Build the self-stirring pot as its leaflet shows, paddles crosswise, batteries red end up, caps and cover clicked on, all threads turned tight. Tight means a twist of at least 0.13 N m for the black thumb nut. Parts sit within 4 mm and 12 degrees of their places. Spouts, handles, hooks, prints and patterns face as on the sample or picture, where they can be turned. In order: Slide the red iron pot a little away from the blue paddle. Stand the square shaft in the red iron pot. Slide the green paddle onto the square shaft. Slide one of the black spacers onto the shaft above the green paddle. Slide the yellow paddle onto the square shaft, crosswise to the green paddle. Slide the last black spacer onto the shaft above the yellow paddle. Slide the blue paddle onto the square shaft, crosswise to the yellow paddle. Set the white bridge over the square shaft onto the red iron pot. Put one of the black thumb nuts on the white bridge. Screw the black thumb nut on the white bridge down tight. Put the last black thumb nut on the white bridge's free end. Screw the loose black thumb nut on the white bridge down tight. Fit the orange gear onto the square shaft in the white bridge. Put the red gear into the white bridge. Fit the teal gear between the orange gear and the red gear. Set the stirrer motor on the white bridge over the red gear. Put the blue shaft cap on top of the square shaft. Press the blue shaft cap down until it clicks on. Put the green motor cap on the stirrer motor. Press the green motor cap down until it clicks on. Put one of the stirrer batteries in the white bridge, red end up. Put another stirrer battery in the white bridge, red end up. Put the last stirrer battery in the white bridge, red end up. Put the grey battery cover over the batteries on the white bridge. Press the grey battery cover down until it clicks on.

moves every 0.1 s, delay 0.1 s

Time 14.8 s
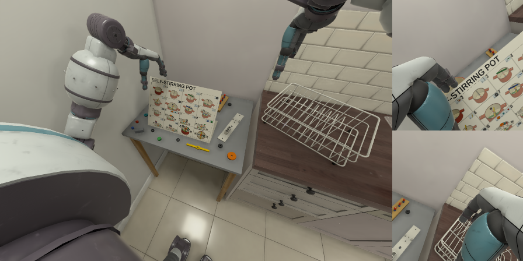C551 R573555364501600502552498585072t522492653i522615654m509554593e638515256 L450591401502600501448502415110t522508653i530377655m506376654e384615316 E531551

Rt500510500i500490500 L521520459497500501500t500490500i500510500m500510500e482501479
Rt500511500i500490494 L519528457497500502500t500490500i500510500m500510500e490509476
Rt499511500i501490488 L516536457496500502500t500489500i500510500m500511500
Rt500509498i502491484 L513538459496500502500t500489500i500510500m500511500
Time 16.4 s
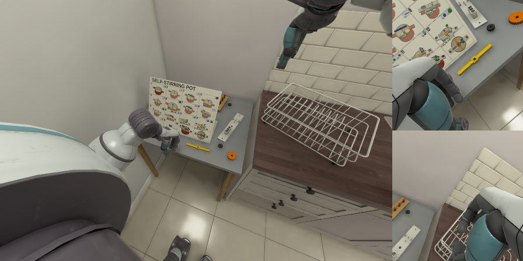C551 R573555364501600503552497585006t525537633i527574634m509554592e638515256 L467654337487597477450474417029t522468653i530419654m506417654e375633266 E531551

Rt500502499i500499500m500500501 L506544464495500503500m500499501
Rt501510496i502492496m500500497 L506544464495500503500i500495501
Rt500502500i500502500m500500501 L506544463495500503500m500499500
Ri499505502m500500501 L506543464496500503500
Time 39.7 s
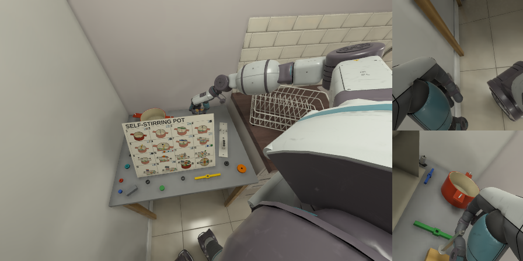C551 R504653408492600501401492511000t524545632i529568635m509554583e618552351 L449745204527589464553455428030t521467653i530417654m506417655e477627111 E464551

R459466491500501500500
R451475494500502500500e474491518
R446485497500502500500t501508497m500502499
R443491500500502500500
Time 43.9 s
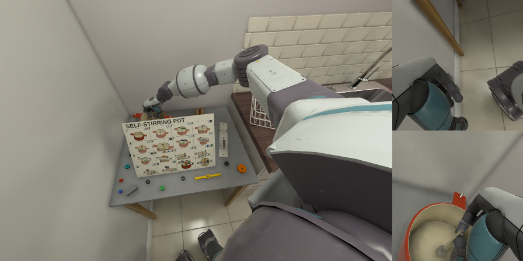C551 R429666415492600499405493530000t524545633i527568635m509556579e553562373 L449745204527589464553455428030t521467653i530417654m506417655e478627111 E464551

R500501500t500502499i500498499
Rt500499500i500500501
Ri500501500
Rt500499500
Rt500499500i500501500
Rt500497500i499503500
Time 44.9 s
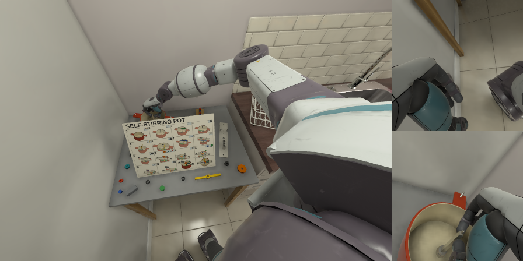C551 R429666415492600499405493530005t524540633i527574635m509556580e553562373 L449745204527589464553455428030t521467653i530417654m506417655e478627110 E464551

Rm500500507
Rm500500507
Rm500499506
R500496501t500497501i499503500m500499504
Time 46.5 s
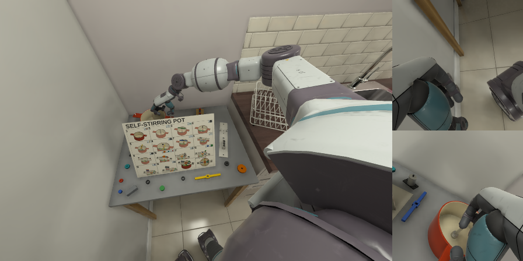C551 R452655406495600498400495493022t524529633i525588635m509554593e576560370 L449745204527589464553455428030t521467653i530417654m506417655e478627110 E464551

R523507500500481500500
R522507500500481500500
R521507499500481499500
R521507500500482499500
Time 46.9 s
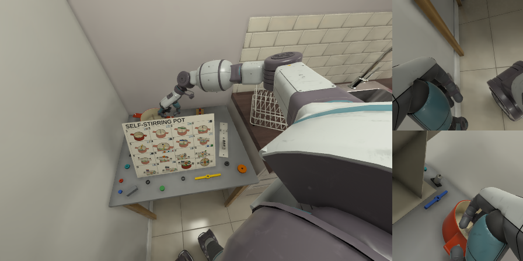C551 R461657406495600498406494466022t524529633i525588635m509554593e579565369 L449745204527589464553455428030t521467653i530417654m506417655e478627110 E464551

R521508500500482499500
R522508501500481499500e495504500
R523509500500481499500e494502500
R525510500500481499500
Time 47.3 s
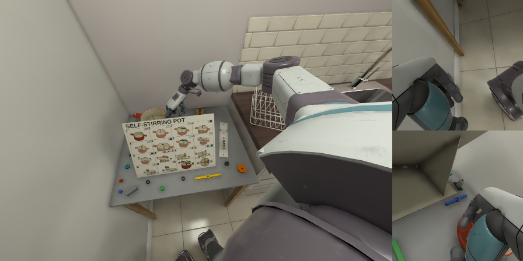C551 R470660406496600497418495442022t524529633i525588635m509554593e578568368 L449745204527589464553455428030t521467653i530417654m506417655e478627110 E464551

R526512500501482499500
R527517500501483499500
R526522500500486499500
R520524500500490499500
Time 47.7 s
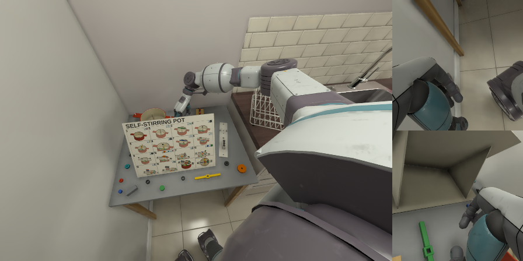C551 R481666406497600498435496424022t524529633i525588635m509554593e577570368 L449745204527589464553455428030t521467653i530417654m506417655e478627111 E464551

R510522500e494507500
R502516500
R499507500
hold
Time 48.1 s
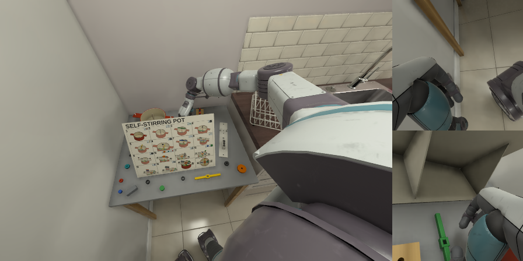C551 R485674406498600497440496420022t524529633i525588635m509554593e576573367 L449745204527589464553455428030t521467653i530417654m506417655e478627110 E464551

hold
hold
R501509499
R502519497
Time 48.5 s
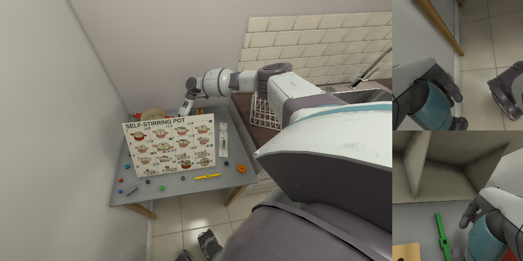C551 R485674406498600497440497420022t524529633i525588635m509554593e575573368 L449745204527589464553455428030t521467653i530417654m506417655e478627111 E464551

R503526495
R503526496
R502520498
R500515498e494505500
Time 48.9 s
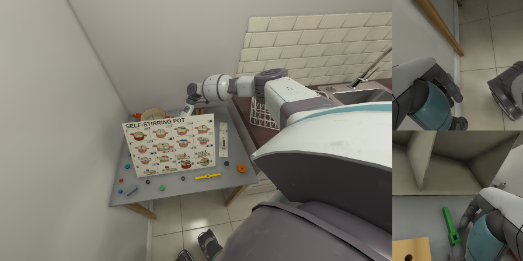C551 R486683404498600497440497420021t523530632i525588635m509554593e574578367 L449745205527589464553455428030t521467653i530417654m506417655e478627111 E464551

R500514498
hold
Rt502496506
Rt502495506
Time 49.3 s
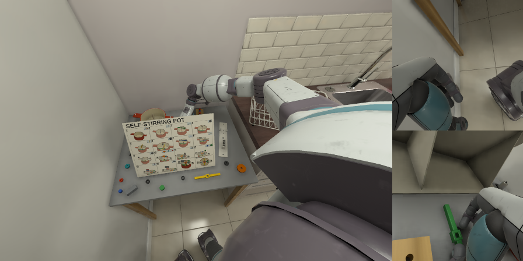C551 R486684405498600499440498420019t523532629i525588635m509554593e573578367 L449746205527589464553455428030t521467653i530417654m506417655e477627111 E464551

Rt502496506i500498500
Rt501501505i500495500
R501510498t501501504i500495500
Ri501495500
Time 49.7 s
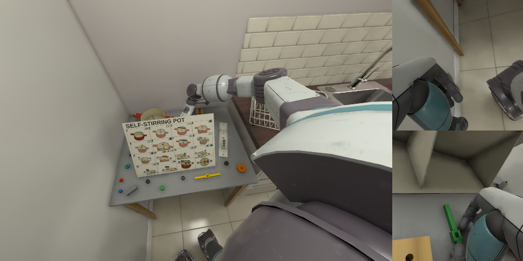C551 R486684405498600499440498420017t523532629i525585636m509554593e573578367 L449745205527589464553455428030t521467653i530417654m506417655e478627111 E464551

R500510498t502501504i501495500
Ri500499499
Rt502501504i500500499
Rt501501504
R500510498t501501504
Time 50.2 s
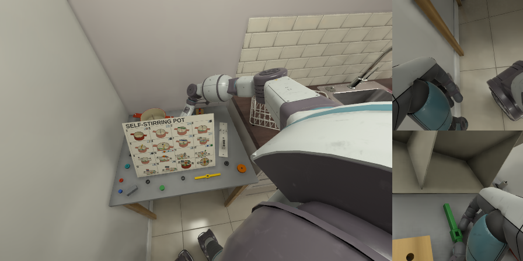C551 R486684405498600499440498420013t523536629i525584635m509554593e573578367 L449745205527589464553455428030t521467653i530417654m506417655e478627111 E464551

hold
Rt501501504
Ri500499500
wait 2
Ri500499500
Rt501497503
Rt502499503i501496499m500500498
Rm500500496
R500509498t501500503
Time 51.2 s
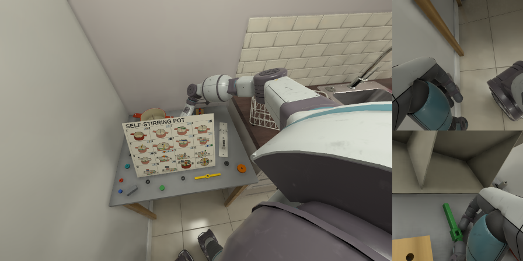C551 R486684405498600499440497420012t523536629i526584635m509555591e573578367 L449745205527589464553455428030t521467653i530417654m506417655e478627111 E464551

R500501498m500500496
R500491498
R500474499499500500500i500497499m500500498
R498460500499503500500t501502501i500497499m500500498e514479502
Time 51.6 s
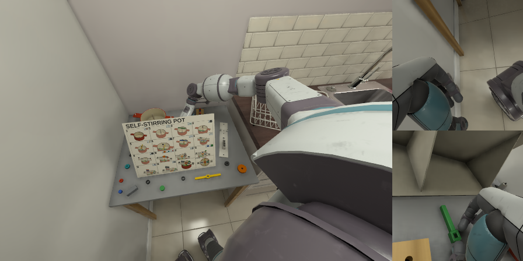C551 R486681403498600498440497420011t524537632i526581635m509555587e575577366 L449745204527589464553455428030t521467653i530417654m506417655e478627110 E464551

R495460501500509500500t500503500i500497499m500500497e516478501
R493474500499512500500t500501501i500499501m500500507e513486500
R495489500t500502501i500497501
Rt500502501i500496501
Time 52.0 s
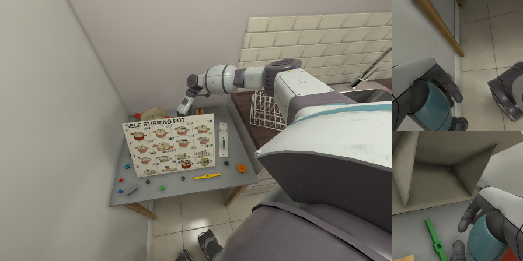C551 R484667405498600498431497428008t524538633i526578635m509554589e581570367 L449745205527589464553455428030t521467653i530417654m506417655e478627111 E464551

Rt500503500i501495500
R500501500500500500500t500504500i501495500
Ri501495500
Rt500503500i500495500
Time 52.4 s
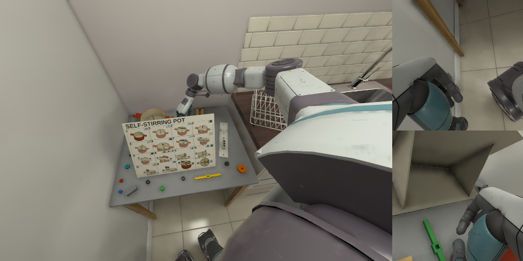C551 R484667404498600498431497428001t524542633i527572635m509555593e581569367 L449745204527589464553455428030t521467653i530417654m506417655e478627110 E464551

Rt500503500i500495500
R500500500t500504500i500495500 L500500500
R500501500t500498500i499506500
R501504500500498500500t500494500i499511500
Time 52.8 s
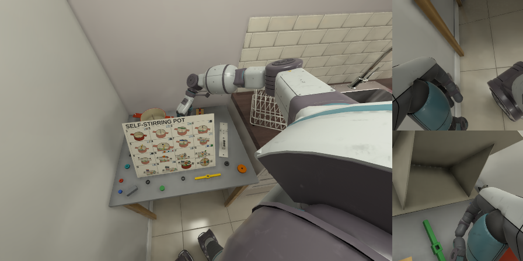C551 R483667404498600498431497428000t524546633i528566635m509555593e581569367 L449745204527589464553455428030t521467653i530417654m506417655e478627110 E464551

R502509499500495500500t500490500i499513500
R502510499500491500500t500489501i499511500
R501510499500489500500t500489501i498511500
R501509499500488500500t500490500i498510500
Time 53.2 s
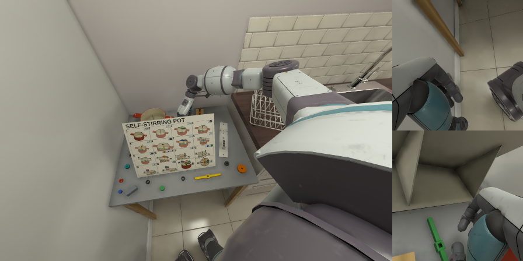C551 R484669404497600498437496422014t524534634i526582635m509555593e579571367 L449745204527589464553455428030t521467653i530417654m506417655e478627110 E464551

R501509499500489499500
R502508499500492499500
R501507499500495499500
R502505500
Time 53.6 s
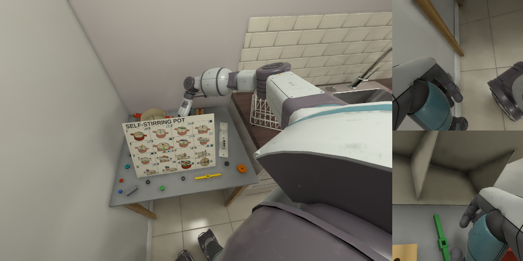C551 R485673403498600497448497414026t524526634i525590635m509555593e574573368 L449745204527589464553455428030t521467653i530417654m506417655e478627110 E464551

hold
hold
hold
R501509498
R502519497e495507499
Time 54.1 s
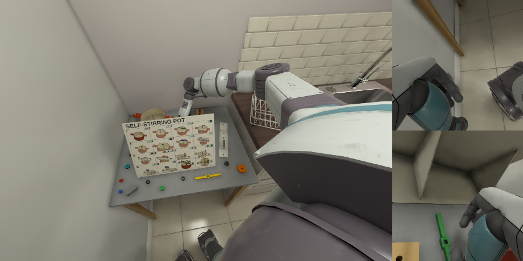C551 R485673404499600497449497414026t524526634i525591635m509555593e573574368 L449745204527589464553455428030t521467653i530417654m506417655e478627110 E464551

R503527496e493510499
R502526498500500501500e493511498
R502522498e494511498
R500514499e496508499
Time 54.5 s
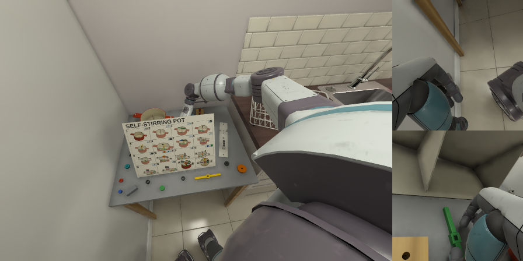C551 R486684402498600497449496414026t524526634i525591635m509555593e571578367 L449745204527589464553455428030t521467653i530417654m506417655e478627111 E464551

R499506499
Rt499499500
hold
hold
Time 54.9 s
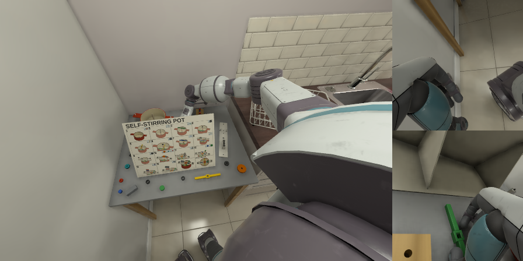C551 R486685403498600497449497414026t524526633i525590635m509555593e570579367 L449745205527589464553455428030t521467653i530417654m506417655e478627111 E464551

Rt499501501i500499501
Rt500504501i501495501
R500504499
Rt500505500i501495500
R501504500i500495500
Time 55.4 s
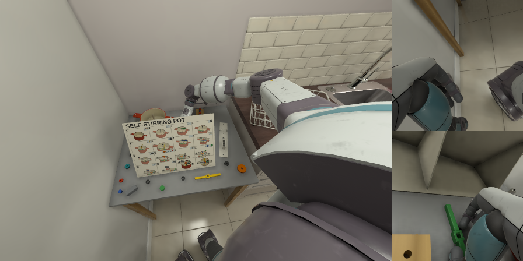C551 R486685403498600497449497414023t524528633i525587635m509555593e570579367 L449745204527589464553455428030t521467653i530417654m506417655e478627111 E464551

Ri500495500
Rt500503501i500496501
Rt500503501i500496501
Rt500504501i501495501
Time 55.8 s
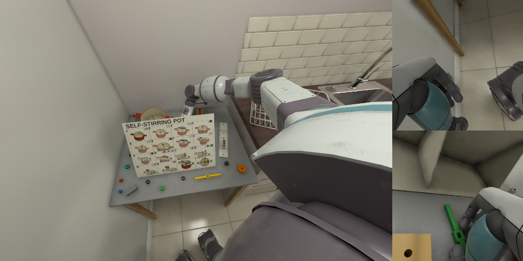C551 R486685403498600497449497414017t524531633i526581635m509555593e570579367 L449745204527589464553455428030t521467653i530417654m506417655e478627111 E464551

Rt500504500i501495500
Rt500504500i501495500
Rt500501499i500499499m500500499
Rt500503498i500496498m500500496
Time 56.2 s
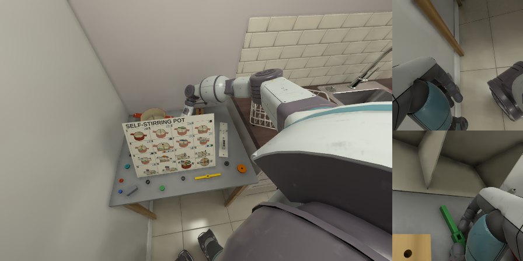C551 R486685403498600497449497414012t524534633i527577635m509555593e570579367 L449745204527589464553455428030t521467653i530417654m506417655e478627111 E464551

Rt501506498i501494497
R500502499m500500496
R500494499t501505499i501493498m500500496
R500484499t500505499m500500496
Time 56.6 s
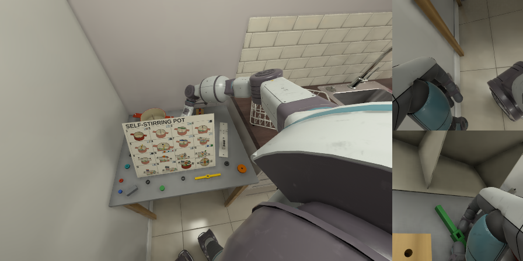C551 R486685402498600497449497414007t524537632i527574633m509555589e570579367 L449745204527589464553455428030t521467653i530417654m506417655e478627110 E464551

R500469500t500504500i500497500m500500496
R499461500499502500500t500502500i500499501m500500496e514479503
R495461501499509500500t500501500m500500496e515479502
R491469502499515500500
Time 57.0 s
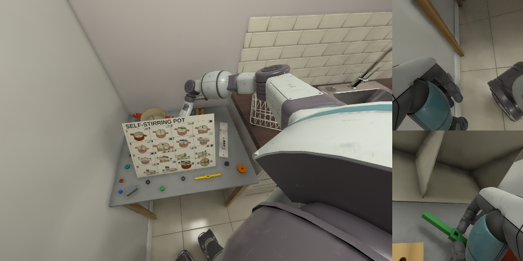C551 R486674402498600497448496414006t524538633i527574635m509555583e575574367 L449745204527589464553455428030t521467653i530417654m506417655e478627110 E464551

R487477503500518500500t501502499i501497499m500501498
R485483503500519500500t501501499i501498499
R483486503499519500500t501502499i500498499
R483488504500519501500t500503499i500497499
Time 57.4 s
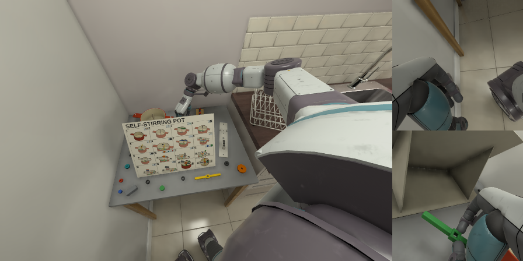C551 R480664403498600498430497429007t524537633i527574635m509556580e581569367 L449745204527589464553455428030t521467653i530417654m506417655e478627110 E464551

R484491503500518501500t500504499i500497498e507493500
R484492503500518501500i501496498m500500499
R484492503500519501500t501505498i501495498
R484493503500519500500
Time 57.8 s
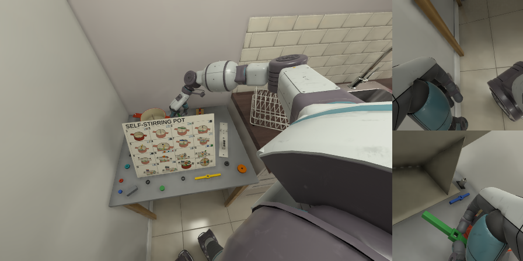C551 R474659405497600498413496450006t524538633i527573635m509556580e583566367 L449745204527589464553455428030t521467653i530417654m506417655e478627110 E464551

R485494503500518500500t501507498i501494498
R484495503500518501500
R484495502501519501500e502489501
R485496502501519500500i501493497e499486503
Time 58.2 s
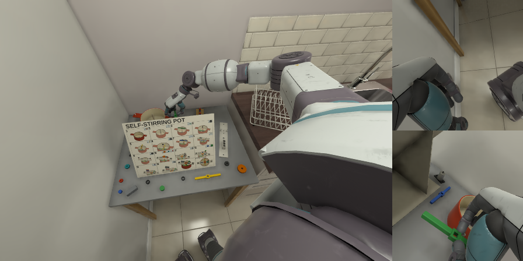C551 R467657406497600498403496475006t524538632i527573635m509556579e585563367 L449745204527589464553455428030t521467653i530417654m506417655e478627110 E464551

R485495503501518500500e497485503
R485497502500518500500
R484495503500519500500
R484496502500519500500
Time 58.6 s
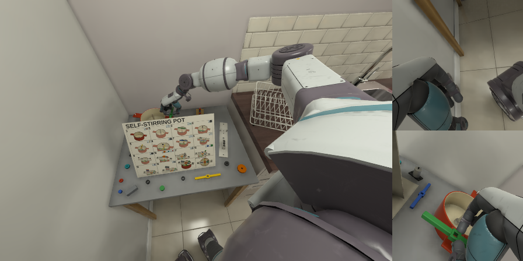C551 R460655408497600500400497502005t524538633i527573635m509556579e583558369 L449745204527589464553455428030t521467653i530417654m506417655e478627111 E464551

R484497503501518500500
R483496502501518500500
R482495502500519500500e485489505
R483495503500519500500e486495504
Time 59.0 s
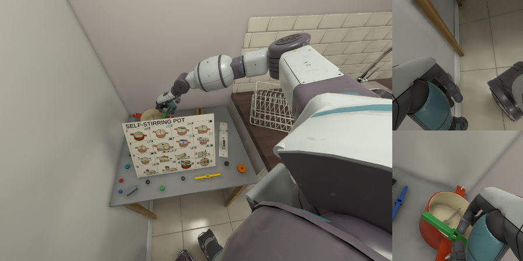C551 R454653409497600501404497528005t524538633i527573635m509556579e578552371 L449745204527589464553455428030t521467653i530417654m506417655e478627111 E464551

R482495504500519500500
R482496503500519500500
R480496503500519500500
R479495505501519500500
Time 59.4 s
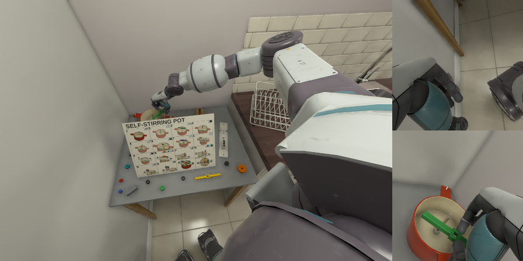C551 R446651410497600501415497552005t524538633i527573635m509556579e573552372 L449745204527589464553455428030t521467653i530417654m506417655e478627111 E464551

R477496505501519500500
R474497505501518500500e471507504
R473503505500515499500
R474509505500512499500
